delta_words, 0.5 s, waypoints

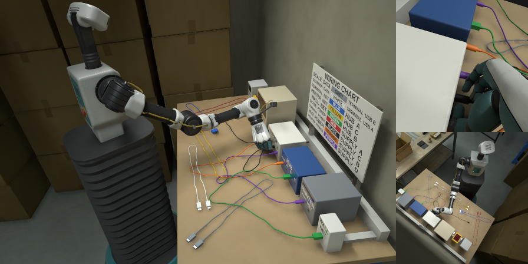R 267 784 1043, 38 92 3, -6 6 -100, 12, tips 18 27 106, 17 65 108, 7 44 74, -10 40 66, -21 39 59. Base. Camera 1658, -6 53 84, 99 10 0

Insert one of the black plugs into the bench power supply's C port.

R left 11 up 21 near 2 ccw 1 open 4t499498501i499503500m500500500r500500500l501500500 B500500500
